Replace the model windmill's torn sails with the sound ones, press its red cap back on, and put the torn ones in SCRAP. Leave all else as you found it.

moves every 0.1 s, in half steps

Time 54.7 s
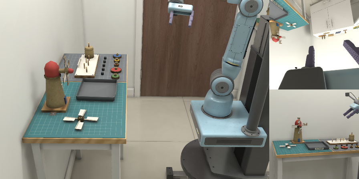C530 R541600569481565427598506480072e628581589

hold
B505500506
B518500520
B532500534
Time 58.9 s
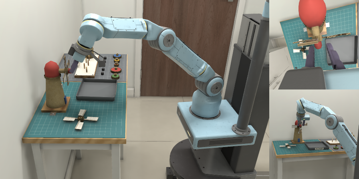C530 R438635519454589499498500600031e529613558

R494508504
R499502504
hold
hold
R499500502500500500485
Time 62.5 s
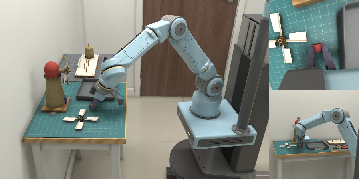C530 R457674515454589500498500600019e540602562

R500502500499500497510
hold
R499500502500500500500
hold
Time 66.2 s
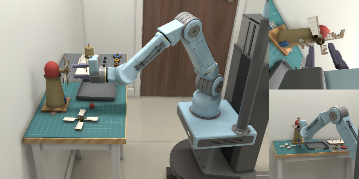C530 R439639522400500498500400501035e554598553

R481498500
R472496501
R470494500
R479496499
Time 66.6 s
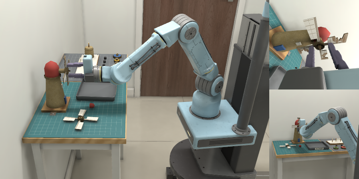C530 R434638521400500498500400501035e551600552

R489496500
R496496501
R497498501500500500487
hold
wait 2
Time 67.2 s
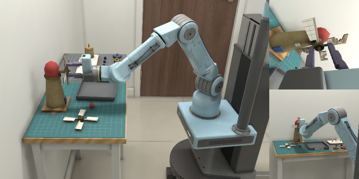C530 R433637521400500498500400501035e550600552

hold
hold
hold
R498500499500500500493
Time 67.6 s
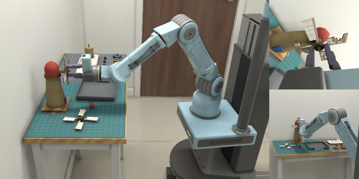C530 R433637522400500498500400501025e550600552

hold
hold
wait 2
R504500501
R511500500
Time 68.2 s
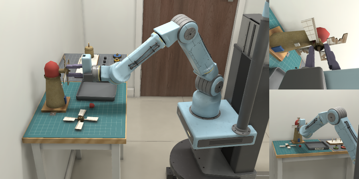C530 R433637522400500498500400501025e550600552

R525500500
R539502503499502497500
R546506508497504490500
R543512515493508483500
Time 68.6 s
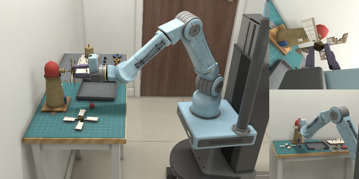C530 R441638522400503499497400502025e556596554

R536520523488514473500
R529524527485516463500e517482529
R524524528484516461500e506484538
R522524529484518461500e499486540
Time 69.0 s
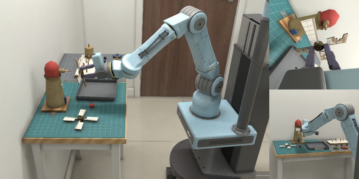C530 R448643528404528508473405514025e560592560

R522526527483518458500e495490539
R525528530483518458500e490494541
R527528531484518456500
R525530532482520454500
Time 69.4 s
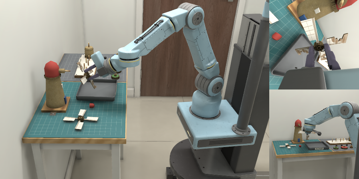C530 R453649535420558515448420531025e558591568

R521530531480520453500
R517530531481520451500
R513528530480520453500
R513528530480520453500
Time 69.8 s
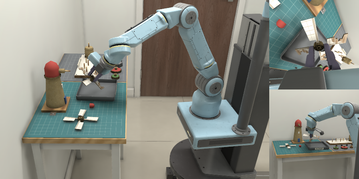C530 R457655541448584514431448550025e552592573

R512528532481520451500
R511526529481520451500
R510526527482518454500
R509526522485516459500
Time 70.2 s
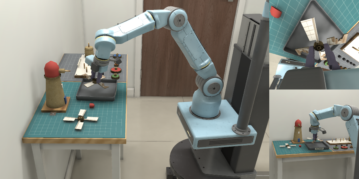C530 R460661547483598506426483566025e541598578

R508524520488514468500
R506520513492510480500
R502512505497504490500
R499506502
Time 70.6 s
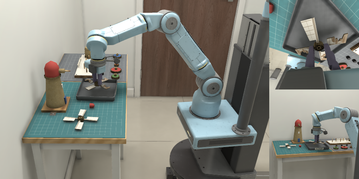C530 R461665550500600500430500571025e536602580

hold
hold
R500510500
R502520501
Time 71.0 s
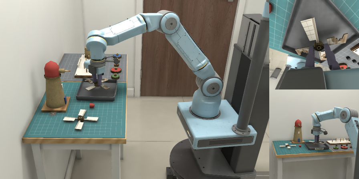C530 R461666550500600500430500571025e535602580

R500530500
R500534500
R500526500
R500514500500500500510
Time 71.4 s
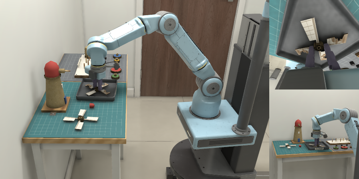C530 R461672550500600500430500571025e534603580

hold
hold
hold
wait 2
R503502497
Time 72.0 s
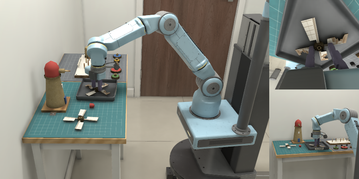C530 R461673550500600500430500571035e534603580

R504500495
R504490495
R502478494499500502500
R500466477495494507500
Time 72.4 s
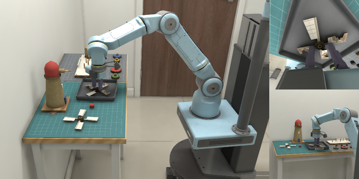C530 R462671549500600500430500571035e535602579

R499460453489488513500
R500466426482482521500
R500474404477476528500
R496486391476472527500
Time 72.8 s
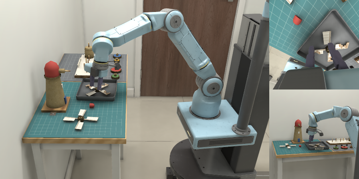C530 R461663534485598487421496561035e540599578

R492494391478472522500
R482506394483474511500
R476514398489474502500
R473520402491474497500
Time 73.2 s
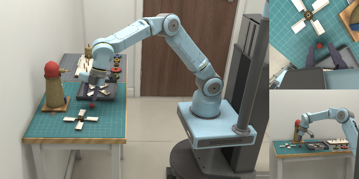C530 R458664511481594471410495544035e534605572

R475520409491476495500
R481516434495484496500
R489510460497490497500
R495502483
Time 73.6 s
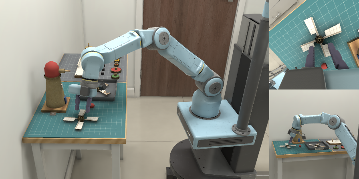C530 R454667496488593465405499532035e524616563

R498502495
hold
hold
hold
hold
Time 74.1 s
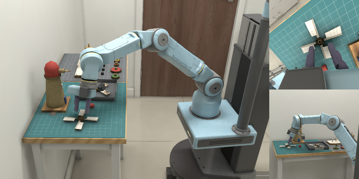C530 R454667495488593464405500531035e524617563

R499506497
R496516494
R493524491
R491526488
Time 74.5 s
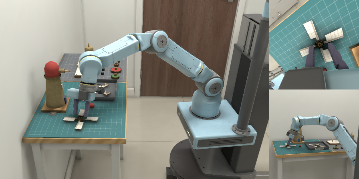C530 R453670494488593464405500531035e523619562

R493520491
R493510495
hold
hold
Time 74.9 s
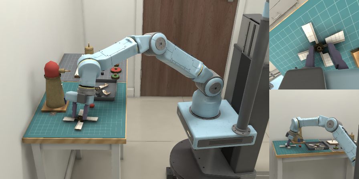C530 R451673493488593464405500531035e521621561

R499500502500500500487
hold
hold
hold
